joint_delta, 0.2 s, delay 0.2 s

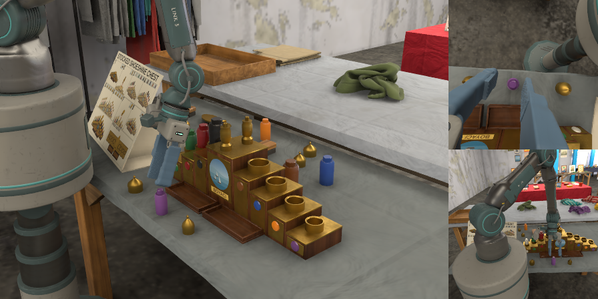R joints 40 50 121 -29 30 -11, 272 -280 817, -38 0 -93, 1 100 0, 47. Torso joints 252. Base. Camera -52 -1373 1340, 39 84 -38, 90 -43 -3

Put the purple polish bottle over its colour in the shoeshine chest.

R501506499496494506500 B500500500
